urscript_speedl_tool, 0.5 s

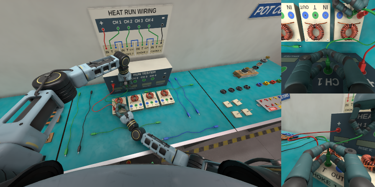R -147 558 314, -62 -3 79, 79 -6 61, 0, tips 19 -2 130, 19 7 131, -19 11 130, -19 -11 130. L -102 509 452, 0 100 1, -98 0 -20, 0, tips 19 2 130, 19 -7 131, -19 -11 130, -19 10 131. Base. Head 0 53. Camera 631, 0 80 60, 100 0 0

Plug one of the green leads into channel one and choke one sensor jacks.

speedl(in_tool([-0.017, -0.001, -0.002, 0.00, 0.00, 0.00]), a=5) # right
rq_move(255) # right
set_thumb([0.000, 0.000, 0.000]) # right
set_index([0.000, 0.000, 0.000]) # right
set_middle([0.000, 0.000, 0.000]) # right
set_ring([0.000, 0.000, 0.000]) # right
speedl(in_tool([-0.015, 0.001, 0.000, 0.00, 0.00, 0.00]), a=5) # left
rq_move(255) # left
set_thumb([0.000, 0.000, 0.000]) # left
set_index([0.000, 0.000, 0.000]) # left
set_middle([0.000, 0.000, 0.000]) # left
set_ring([0.000, 0.000, 0.000]) # left
set_base([-0.001, 0.000, 0.000])
set_head([0.00, 0.00])
